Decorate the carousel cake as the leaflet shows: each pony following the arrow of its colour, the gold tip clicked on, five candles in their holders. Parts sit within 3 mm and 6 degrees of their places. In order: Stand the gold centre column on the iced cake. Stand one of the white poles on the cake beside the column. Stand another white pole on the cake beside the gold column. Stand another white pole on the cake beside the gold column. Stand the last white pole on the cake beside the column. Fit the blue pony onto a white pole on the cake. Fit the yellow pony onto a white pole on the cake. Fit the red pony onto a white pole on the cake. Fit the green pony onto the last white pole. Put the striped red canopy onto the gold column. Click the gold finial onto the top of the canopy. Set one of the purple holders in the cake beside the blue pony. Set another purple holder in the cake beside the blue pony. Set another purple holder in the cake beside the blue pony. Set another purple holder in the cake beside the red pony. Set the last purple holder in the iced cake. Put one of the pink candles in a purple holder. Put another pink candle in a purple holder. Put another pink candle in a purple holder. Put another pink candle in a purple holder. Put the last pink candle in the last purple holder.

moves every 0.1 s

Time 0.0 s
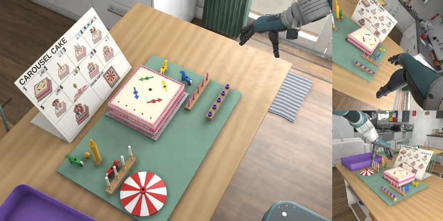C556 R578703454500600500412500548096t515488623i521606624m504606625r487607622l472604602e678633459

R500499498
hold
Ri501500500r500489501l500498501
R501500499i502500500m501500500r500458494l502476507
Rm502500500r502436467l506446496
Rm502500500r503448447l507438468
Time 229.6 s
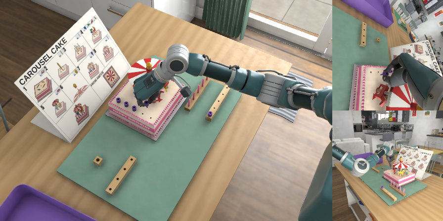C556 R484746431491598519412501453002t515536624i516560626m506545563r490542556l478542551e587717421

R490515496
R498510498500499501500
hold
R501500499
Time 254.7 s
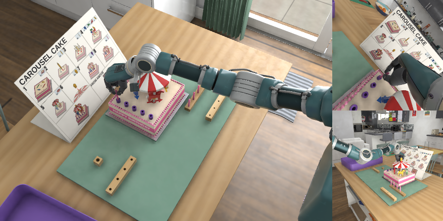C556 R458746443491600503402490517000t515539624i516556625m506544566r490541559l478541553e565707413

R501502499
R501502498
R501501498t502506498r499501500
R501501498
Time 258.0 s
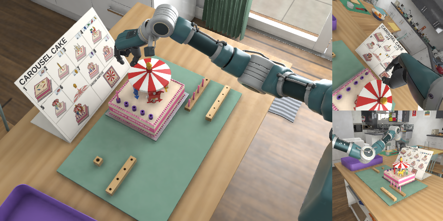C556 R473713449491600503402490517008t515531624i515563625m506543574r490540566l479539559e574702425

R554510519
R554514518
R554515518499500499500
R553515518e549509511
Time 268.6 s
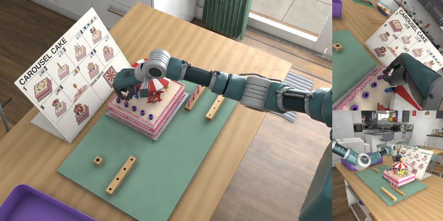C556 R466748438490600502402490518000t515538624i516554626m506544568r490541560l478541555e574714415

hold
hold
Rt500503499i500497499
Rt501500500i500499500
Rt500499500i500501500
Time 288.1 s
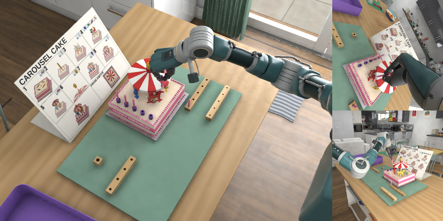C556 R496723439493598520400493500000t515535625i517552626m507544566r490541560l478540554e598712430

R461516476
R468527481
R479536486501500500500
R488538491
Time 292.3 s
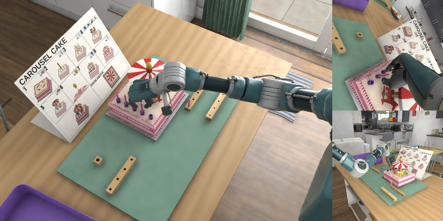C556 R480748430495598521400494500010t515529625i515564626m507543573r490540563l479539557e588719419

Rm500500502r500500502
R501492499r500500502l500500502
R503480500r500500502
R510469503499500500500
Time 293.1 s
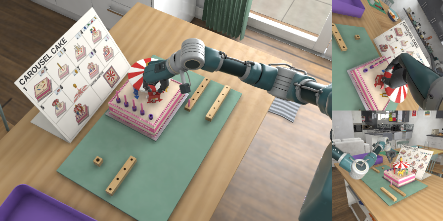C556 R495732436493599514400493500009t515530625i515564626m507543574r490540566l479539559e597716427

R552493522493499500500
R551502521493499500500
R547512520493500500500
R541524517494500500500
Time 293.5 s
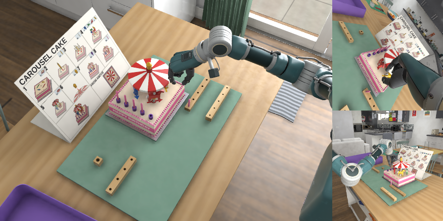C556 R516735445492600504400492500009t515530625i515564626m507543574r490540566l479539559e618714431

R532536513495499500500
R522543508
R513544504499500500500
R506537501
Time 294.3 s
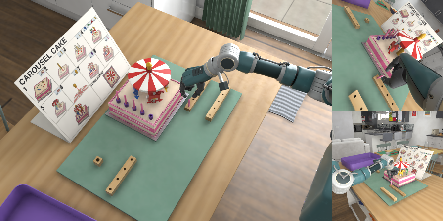C556 R524758449492600500400492500009t515530625i515564626m507543574r490540566l479539559e630719427

R500499499
hold
R500505498
R500514498
R501520498
R501520499
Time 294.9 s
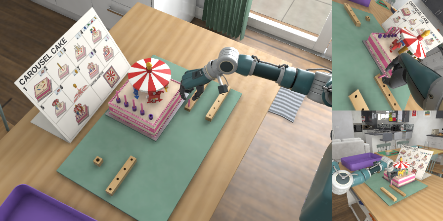C556 R524763449492600500400492500009t515530625i515564626m507543574r490540566l479539559e630720425

R500514498
R500507498
hold
R501499499
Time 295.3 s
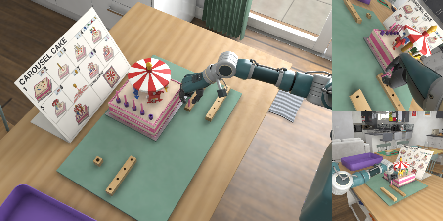C556 R524767449492600500400492500009t515530625i515564626m507543574r490540566l479539559e629722424

hold
hold
Rt500504500i500496500
Rt500506500i501494500
Rt500506500i501494500
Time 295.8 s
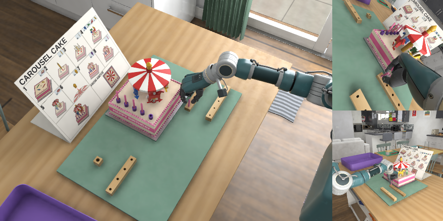C556 R524767449492600500400492500003t515534625i516560626m507543574r490540566l479539559e630722424

Rt500506500i501494500
Rt500506500i500494500
Rt500506500i500494500
Rt501503499i501496499
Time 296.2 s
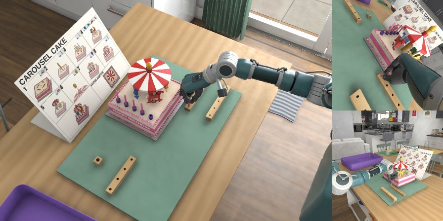C556 R524767449492600500400492500000t515538626i516556627m507543574r490540566l479539559e630722424

Rt501506497i501492497m500500497r500501498l500501498
Rt501507497i501494497r500500497l501500497
Ri501497498m500500497l501500497
Ri501498498m500500497r500500497l501500497
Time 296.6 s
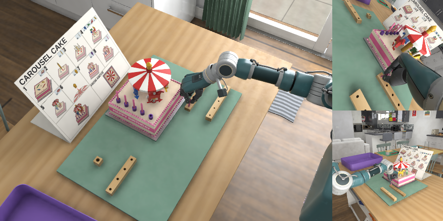C556 R524767449492600500400492500000t515536625i517552626m507544571r490540563l479539557e630722424

Rt501508498i500499499m500500497r500500497
Rt501507498m500500497r500501498l500501499
R500497498e498502498
R500486498i501495498
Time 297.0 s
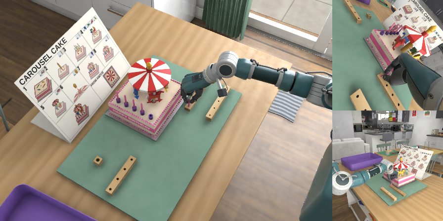C556 R524766449492600500400492500000t515538624i516556626m507544568r490541561l479540555e629722424

R499473498
R496459498
R491452494
R482453488
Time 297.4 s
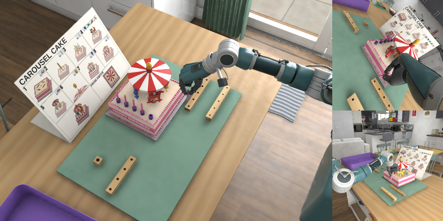C556 R521750447492600500400492500000t515538624i516555626m507544568r490541561l479540555e628718427

R474460482
R465471476
R459481472
R455491469
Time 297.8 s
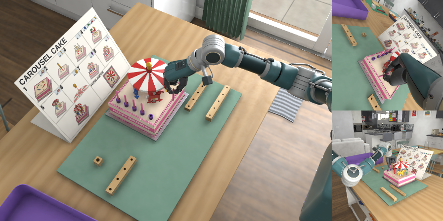C556 R506739438492600500400492500000t515538624i516555626m507544568r490541561l479540555e614718428

R456497470
R460502472
R467506476500500500500
R478510483
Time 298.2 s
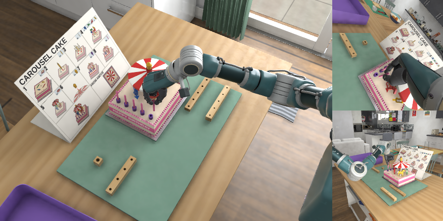C556 R491741427493600500400493500000t515538624i516555626m507544568r490541561l479540555e598720423

R487512490
R495509496
hold
hold
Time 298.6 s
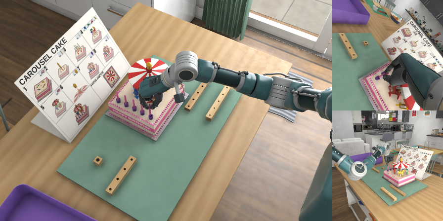C556 R489744426493600500400493500000t515538624i516555626m507544568r490541561l479540555e595721421

hold
hold
R500500498501500498500
R500500498501500497500
R499500497500500496500
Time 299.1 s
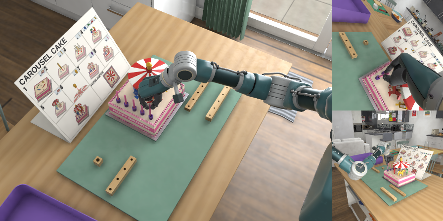C556 R488744426495600501400495500000t515538624i516555626m507544568r490541561l479540555e594720421

R500501498500500496500
R500502498501500497500
R501504498
R500505498
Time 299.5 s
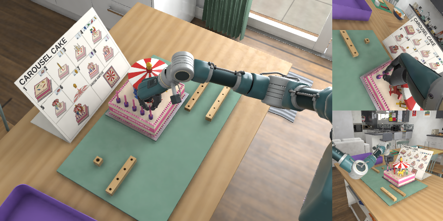C556 R489745425499600501400499500000t515538624i516555626m507544568r490541561l479540555e592719421

hold
R500502499
R501499499
hold
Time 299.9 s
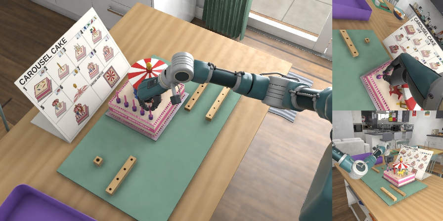C556 R488746425499600501400499500000t515538624i516555626m507544568r490541561l479540555e592720421

hold
hold
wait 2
R500500498
R500499498
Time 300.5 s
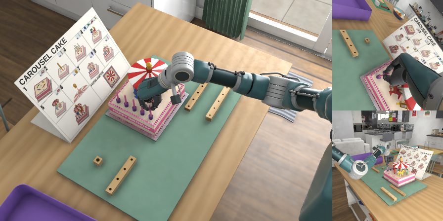C556 R488745425499600501400499500000t515538624i516555626m507544568r490541561l479540555e592720421

R500497498
R500496499
hold
hold
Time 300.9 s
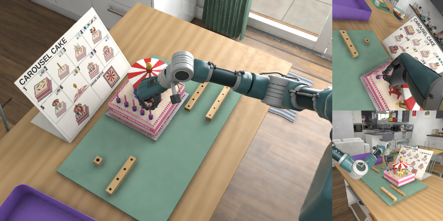C556 R488745425499600501400499500000t515538624i516555626m507544568r490541561l479540555e592719421

hold
R501500498
R501501498500500501500
R501502498
R501503498
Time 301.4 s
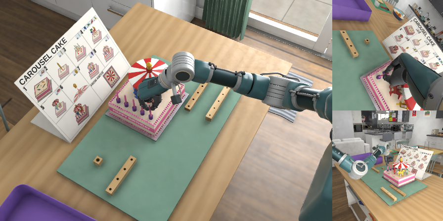C556 R489745425498600501400498500000t515538624i516555626m507544568r490541561l479540555e593720421

hold
R500502498
R500499499
hold
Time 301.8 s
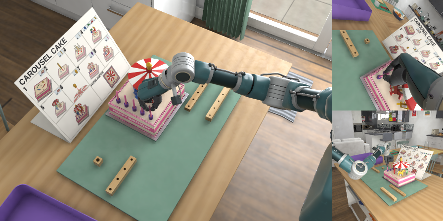C556 R488746425498600501400498500000t515538624i516555626m507544568r490541561l479540555e593720421

hold
hold
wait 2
R501498498
R500496498
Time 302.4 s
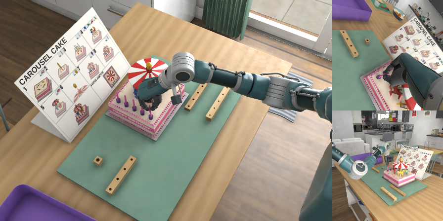C556 R489745425498600501400498500000t515538624i516555626m507544568r490541561l479540555e593720421

hold
hold
hold
Rt502504499
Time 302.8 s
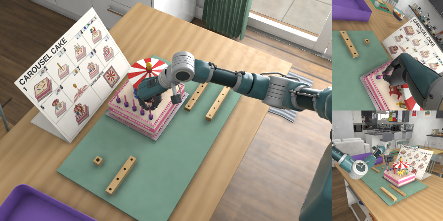C556 R488745425498600501400498500000t515538624i516555626m507544568r490541561l479540555e593720421

R501500498
R500502497
R500503498
R500503498
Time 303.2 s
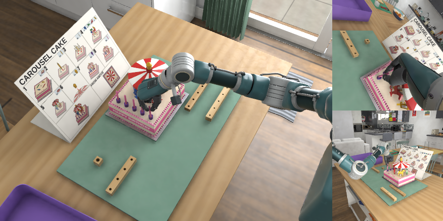C556 R488745425498600501400498500000t516538625i516555626m507544568r490541561l479540555e593720421

R501503499
R501503499
R500499498
R500498498
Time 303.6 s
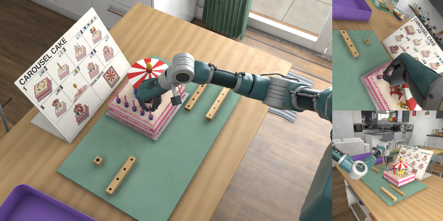C556 R488746425498600501400498500000t516538625i516555625m507544568r490541561l479540555e593720421

hold
hold
hold
hold
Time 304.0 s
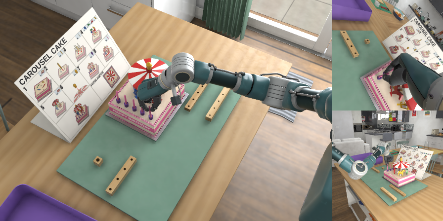C556 R488745425498600501400498500000t516538625i516555625m507544568r490541561l479540555e593720421

R501498498
R501496498
hold
R500497499
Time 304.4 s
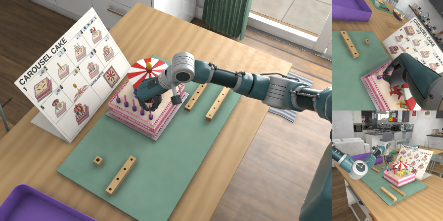C556 R488745425498600501400498500000t516538625i516555625m507544568r490541561l479540555e593720421

R500499499t500505498
hold
hold
hold
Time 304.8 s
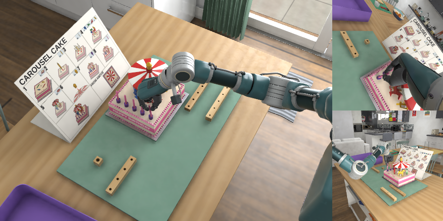C556 R488745425498600501400498500000t516538624i516555625m507544568r490541561l479540555e593720421

R501499499
R501498500501500501500
R502498500
R501500499
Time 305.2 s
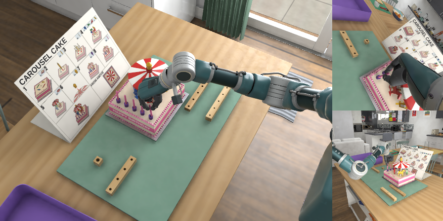C556 R489744425497600502400497500000t516538624i516555625m507544568r490541561l479540555e593720421

R501501499
R500502499
hold
R500501498
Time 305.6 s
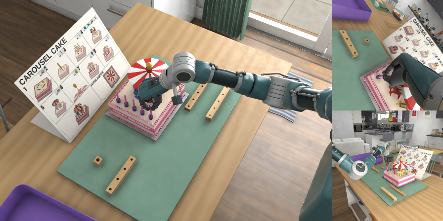C556 R489745425497600502400497500000t516538624i516555625m507544568r490541561l479540555e593720421

R500501498
R500502498
R500502499
R500502499
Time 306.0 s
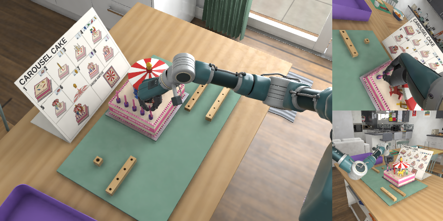C556 R488746425497600502400497500000t515538624i516555625m507544568r490541561l479540555e593720421

R501503498
R501499498
hold
hold
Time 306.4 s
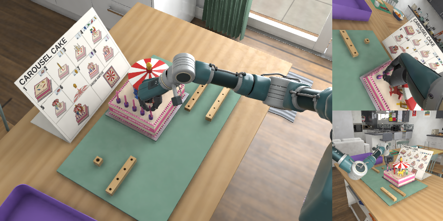C556 R489746425497600502400497500000t515538624i516555625m507544568r490541561l479540555e593720421

hold
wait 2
R500496499
R500493499
hold
